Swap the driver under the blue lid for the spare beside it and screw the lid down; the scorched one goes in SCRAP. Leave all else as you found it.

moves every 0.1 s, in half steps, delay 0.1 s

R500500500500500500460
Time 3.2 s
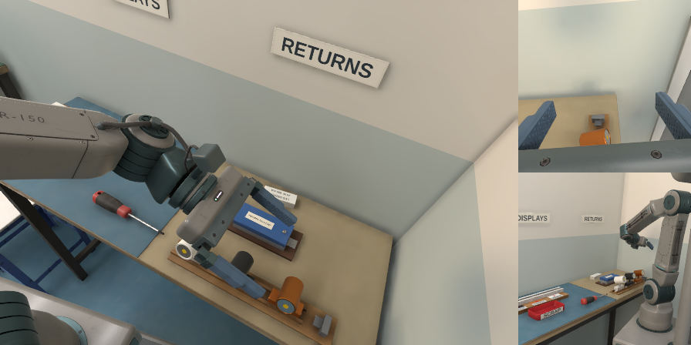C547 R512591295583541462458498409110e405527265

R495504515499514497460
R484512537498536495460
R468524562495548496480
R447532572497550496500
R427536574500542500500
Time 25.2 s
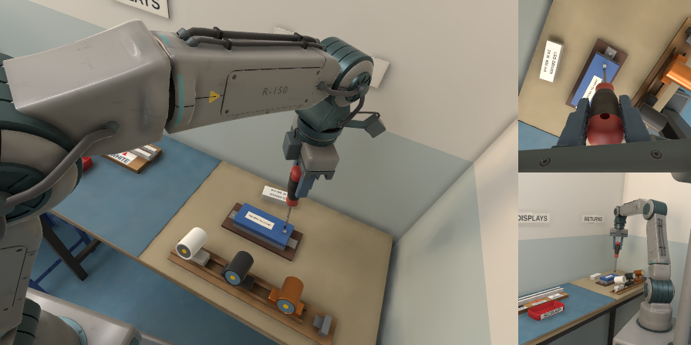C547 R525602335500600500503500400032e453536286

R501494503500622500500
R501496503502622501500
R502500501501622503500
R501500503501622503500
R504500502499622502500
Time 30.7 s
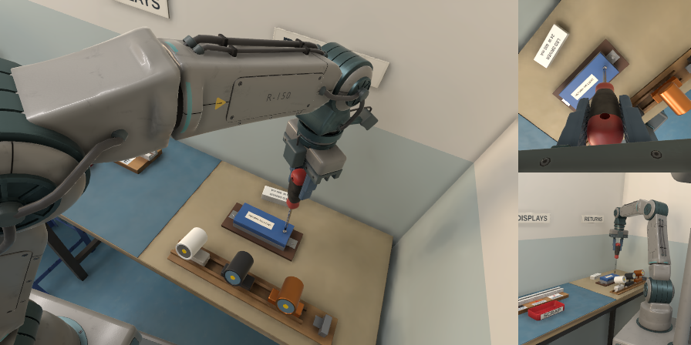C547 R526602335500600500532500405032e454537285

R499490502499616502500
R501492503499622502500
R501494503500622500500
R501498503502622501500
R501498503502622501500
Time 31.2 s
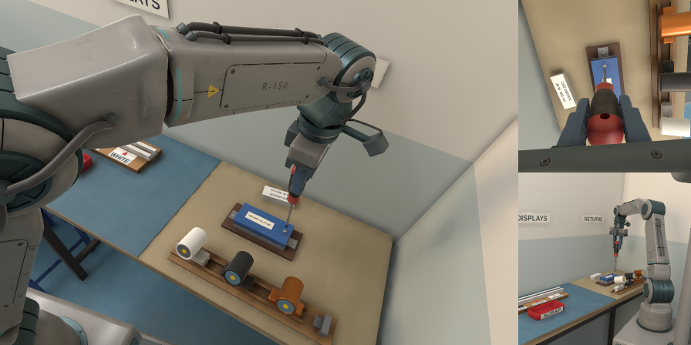C547 R526601336500600500434500425032e452536288

R504500502499622502500
R502500501499622502500
R502500501500622500500
R503498499502622501500
R504498500502622501500
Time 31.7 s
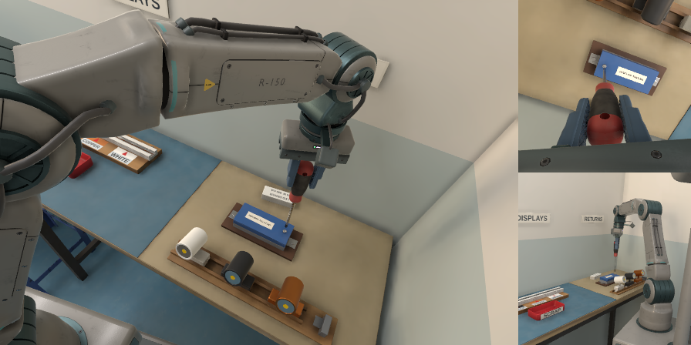C547 R526601336500600500402500522032e450537292

R505500498502622501500
R504500497500622500500
R502500496501622503500
R502500496501622503500
R503500495502622501500
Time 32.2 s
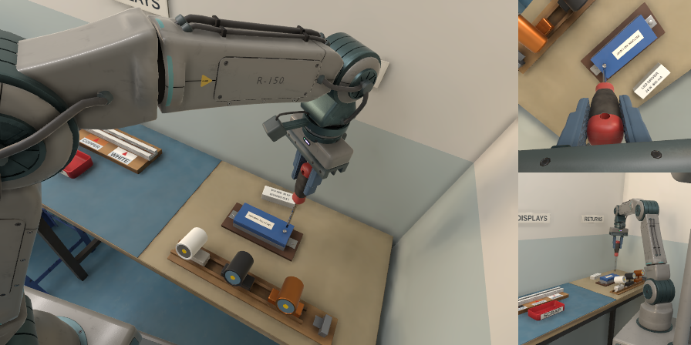C547 R527601336500600500463500593032e449537294

R500498496500622500500
R498498495500622500500
R498500495502622501500
R496500494502622501500
R495500496502614501500
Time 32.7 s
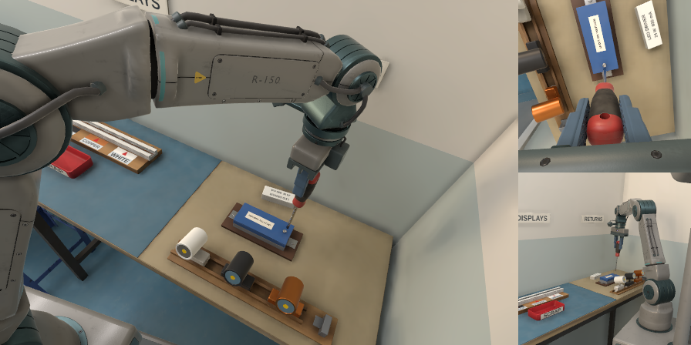C547 R527601334500600500564500577032e447537297

R496500498499574502500
R498500499500530500500
hold
R500498500500500500500
hold
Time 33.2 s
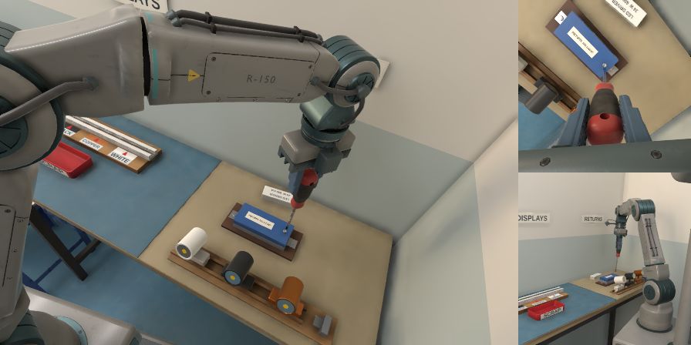C547 R527601334500600500591500542032e446537299

hold
hold
hold
R498508504
R497516507e502498496
R497518507
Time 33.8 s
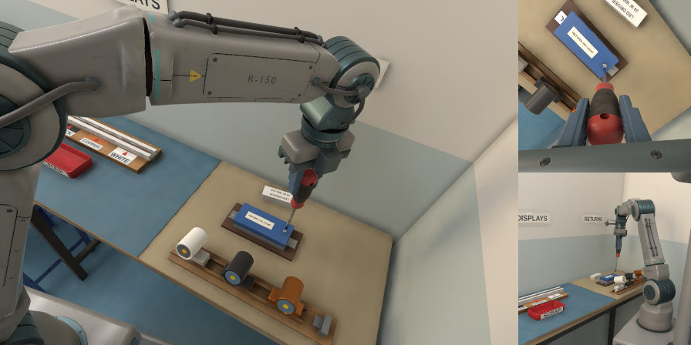C547 R526602335500600500590500543032e446537299

R499514502
R500514500
R500512500500492500500
R500508500500452500500
R500506500500410500500
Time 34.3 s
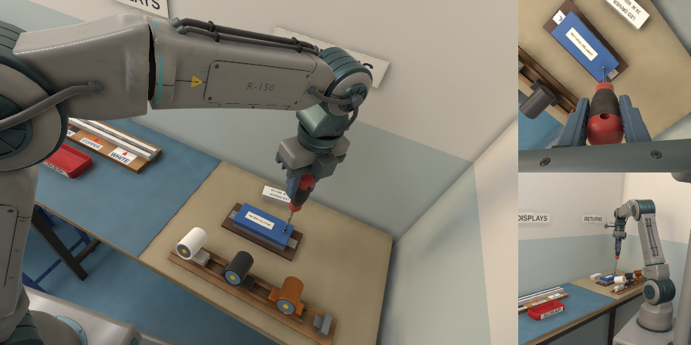C547 R526605335501600500585499553032e446537298

R502506501499384502500
R501504503499378502500
R501504503497376501500
R499504502500376500500
R499504502500376500500
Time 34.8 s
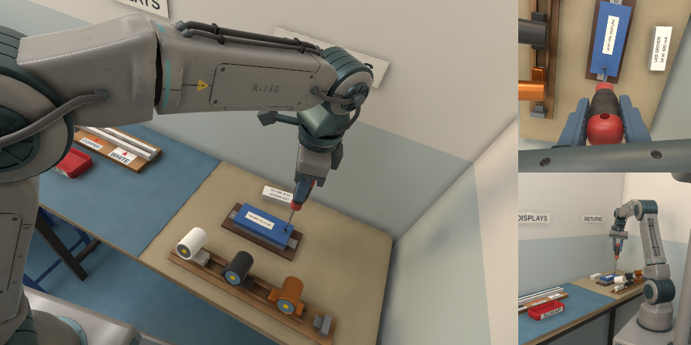C547 R527605335500600500497500600032e448536295

R499504502500376500500
R499504502498376499500
R499504502498376499500
R499504502500376500500
R500504500500376500500
